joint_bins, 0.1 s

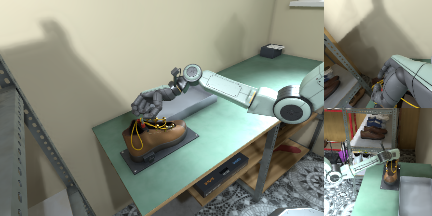R joints 1 27 80 48 -61 21, 771 186 198, 5 86 -50, 100 -9 -5, 8, tips 22 37 129, 24 76 131, 8 52 90, -13 49 80. Torso joints 674. Base. Camera 352 628 622, 48 -68 -55, -85 -50 -13

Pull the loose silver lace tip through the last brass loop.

130 128 131 124 124 129 18 128 128 128 128 128 128 128 128 128 128 128 128 128 128 128 128
